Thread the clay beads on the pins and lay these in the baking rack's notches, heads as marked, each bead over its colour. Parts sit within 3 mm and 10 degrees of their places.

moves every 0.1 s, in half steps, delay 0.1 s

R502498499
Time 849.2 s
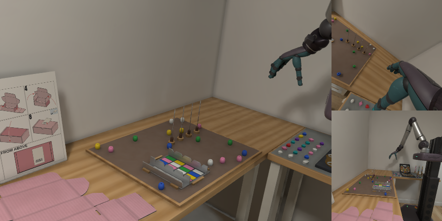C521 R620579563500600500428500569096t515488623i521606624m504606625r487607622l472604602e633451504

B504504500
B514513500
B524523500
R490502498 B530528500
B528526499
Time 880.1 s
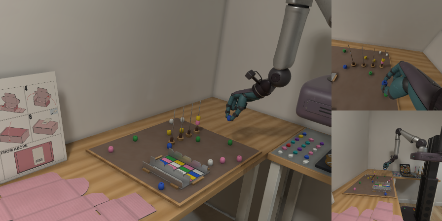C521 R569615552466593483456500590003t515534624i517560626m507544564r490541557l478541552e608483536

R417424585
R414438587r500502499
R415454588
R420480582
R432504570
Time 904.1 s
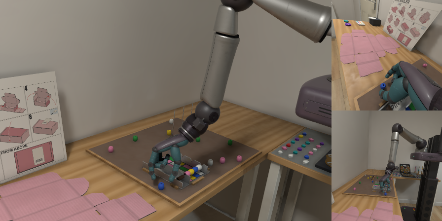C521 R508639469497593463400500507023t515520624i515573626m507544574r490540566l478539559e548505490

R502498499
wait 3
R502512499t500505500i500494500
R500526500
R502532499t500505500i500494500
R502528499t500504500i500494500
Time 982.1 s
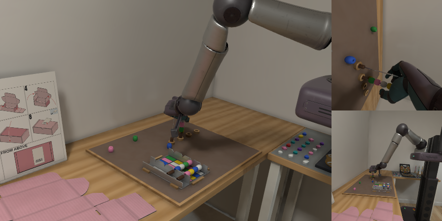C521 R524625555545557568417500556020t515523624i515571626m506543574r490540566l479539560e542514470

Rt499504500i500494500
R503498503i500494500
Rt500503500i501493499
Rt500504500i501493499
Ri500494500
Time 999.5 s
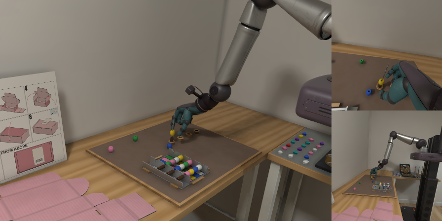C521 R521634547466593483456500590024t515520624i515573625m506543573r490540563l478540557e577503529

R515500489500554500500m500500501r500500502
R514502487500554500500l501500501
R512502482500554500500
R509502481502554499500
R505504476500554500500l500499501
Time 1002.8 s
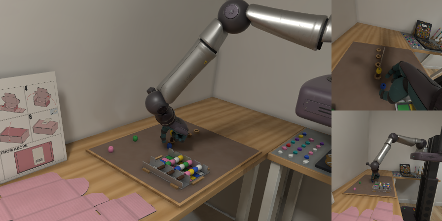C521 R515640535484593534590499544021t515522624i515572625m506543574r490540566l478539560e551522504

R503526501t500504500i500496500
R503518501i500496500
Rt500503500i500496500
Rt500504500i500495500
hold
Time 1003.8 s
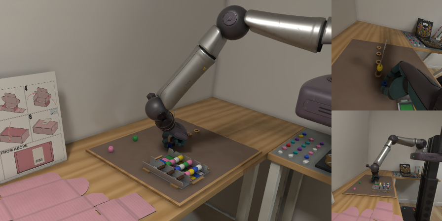C521 R515644536484593534590499544007t515531625i516561626m506543574r490540566l478539560e551526504

R502496499t501514496i502487495m500500497r500500497
R503486501t501515495i502486495l501500497
R503468501t501516495m500500497r500500497l501500497
R504442498500496500500i502486495m500500497r500500497
R504414498500490500500m500500497r500500497l500500498
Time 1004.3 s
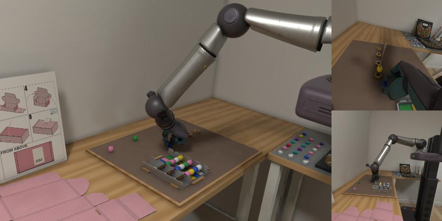C521 R515642536484593534590499545004t515533624i516559625m506544571r490540562l479539556e551525504

R503390497500486500500m500500497r500500497l500500498
R505374498500482500500
R504366500500478500500m500500497r500501497l500501498
R507364506500474500500
R508376518500472500500m500500497l500501498
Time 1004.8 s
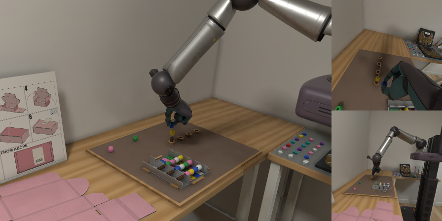C521 R515620535480593532584500554004t515533624i516559625m507544567r490540558l479540553e555505505

R513394534500472500500
R515428548500474500500m500501498r499501499
R515464554500474500500
R513496549500480500500m500501498r500501499l500501499
R509514535500486500500
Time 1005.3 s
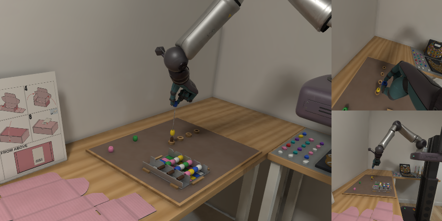C521 R517604543474593527572500569005t515533624i516559625m507545564r490541557l478541552e564487507

R507520521
Rr500502499
hold
hold
hold
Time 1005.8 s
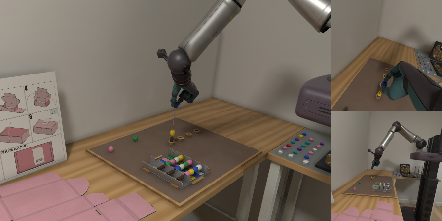C521 R518607546473593526569500572005t515533624i516559625m507545562r490543556l478542551e565488509

R502502499
R502504499
R502508499
R502510499
R502514499
R502518499
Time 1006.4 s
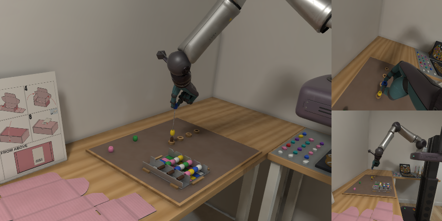C521 R517608546473593526569500572005t515533624i516559625m507545562r490543556l478542551e565489510

R503528501
R503542501
R504560500
R504574500
R504582498
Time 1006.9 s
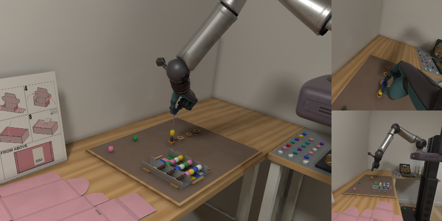C521 R517615546473593526569500572004t516533624i516559625m507545562r490543555l478542551e563494510

R502582499
R504570498e476558495
R504554498
R504534498
hold
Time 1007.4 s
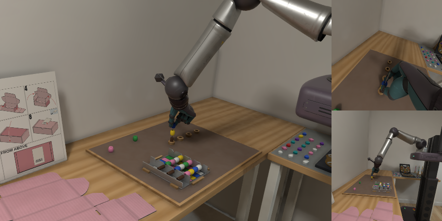C521 R517628546473593526569500572004t516533624i516559625m507545562r490543556l478542551e558505510

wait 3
R502500499t501511497i501490497
R502498499t500504499i500497499
Rt500499500i500501500
R504498498500498500500t500497500i500503500
R509500491500496500500t500495500i500504500
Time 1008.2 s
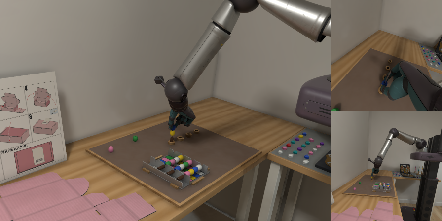C521 R517630546473593526569500572006t516532624i515561625m507545562r490543556l478542551e557507510

R515502480500492500500t500488500i500512500m500499505r500498504l500498504
R521504460500484500500t500490500m500499504l500499503
R520508441500476500500m500499509r500498507l501498506
R501510428500468500500m500499507l501500503
R473514424500462500500m500500506r500500502l500500503
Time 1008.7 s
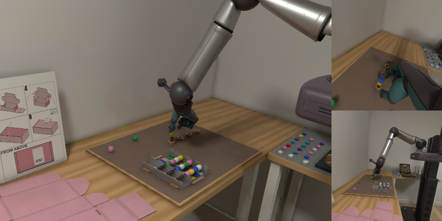C521 R520631541472593524564500577023t515521624i516573625m507544567r490541560l478540555e557505508

R436516430500458500500m500500503r500500502l500500502
R408516440500456500500
R387514452501454502500
R374514462499452503500r500500502l500500501
R369514471498452501500
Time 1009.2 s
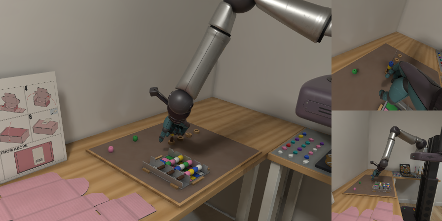C521 R507634528466593515540499592024t515520624i516573625m507543574r490541564l478540558e552507500

R366512479500452500500
R365512481500454500500r500499501
R366512483501454502500l501499501
R375512486501458502500
R392510489501462502500
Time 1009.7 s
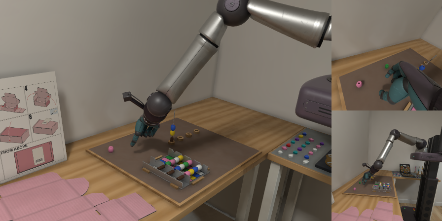C521 R480637522464593504509500600024t515520624i516573625m507543574r490540566l478539559e548517497

R419508490501472502500
R445504494501480502500
R470502496
hold
hold
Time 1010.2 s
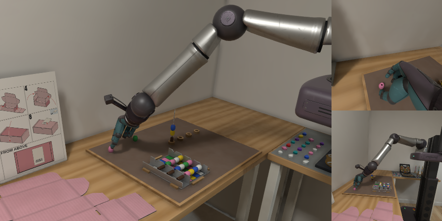C521 R464639520463593497490499599024t515520624i516573625m507543574r490540566l479539560e547526495

hold
hold
R503512501t500504500i500496500
R503526501
R502532499
R502526499t499503500i499496500
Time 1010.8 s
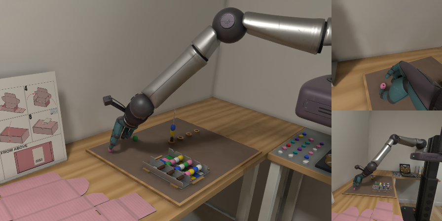C521 R463641520463593497489499599020t516522624i516571625m507543574r490540566l479539560e547528495

R502516499
Rt500502500i500496500
Rt500503500i500495500
hold
Rt500503500i500496500
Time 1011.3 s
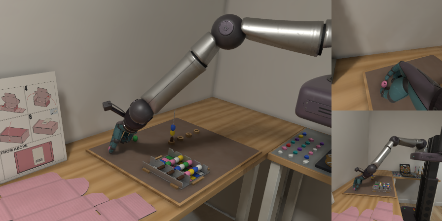C521 R463644520463593497489499599014t515526624i515566625m507543574r490540566l479539560e547532494

Rt500503500i501495500
hold
Rt500503500i501495500
Rt500499500i500499500
Rt501506499i501494498r500500499l500501499
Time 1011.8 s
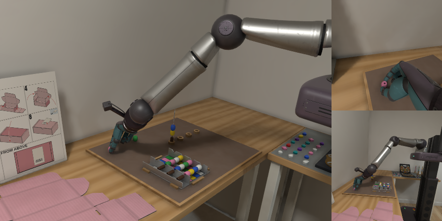C521 R463645520463593497489499599008t515529624i516560626m507543574r490540566l479539560e547532494

Rt501512497i502489496m500500497r500500497l500500497
Rt501516496i502486495l501500497
Rm500500497r500500497l501500497
Rt502515496i502486495m500500497r500500497l501501497
R503496501m500500497
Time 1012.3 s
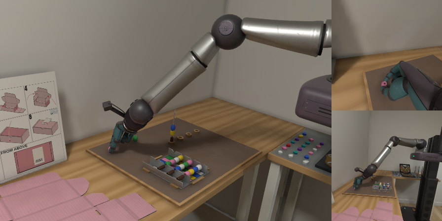C521 R463644520463593497489499599005t515531624i516558625m507543571r491540563l479539557e547532494

R505490502498498501500i502486495m500500497r500500497l500500498
R509474505498496501500m500500497r499500497l500500498
R517452508500492500500
R536428517500486500500m500500497r500501497l500501498
R553410527500480500500
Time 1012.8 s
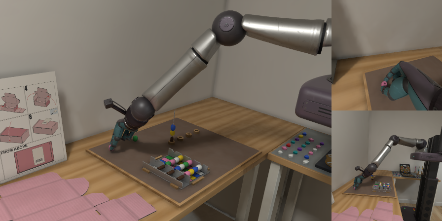C521 R463642520463593495487500599005t515531624i516558625m507544567r490540559l479540553e547528496

R571400536500472500500
R585396543500466500500m500501498r499501499l500501499
R595396545500464500500
R600400547499462498500
R603406548499462498500r500502499
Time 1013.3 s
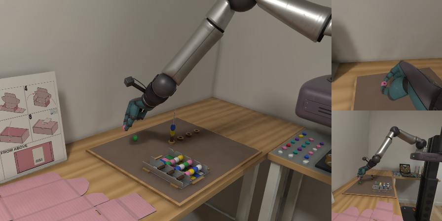C521 R476623527464593489470499595005t515531624i516558625m507545563r490541557l478541551e555503504

R605412549499462498500
R611420553498462501500
R615428556498460501500
R617442557500460500500
R615460556500462500500
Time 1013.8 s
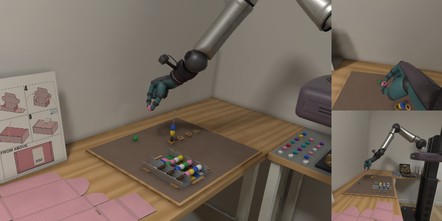C521 R497606537468593480446500584005t515531624i516558625m507545563r490543556l478541551e578485521

R602488551500466500500
R582512542500472500500
R556528528500480500500
R533530516
R516520506
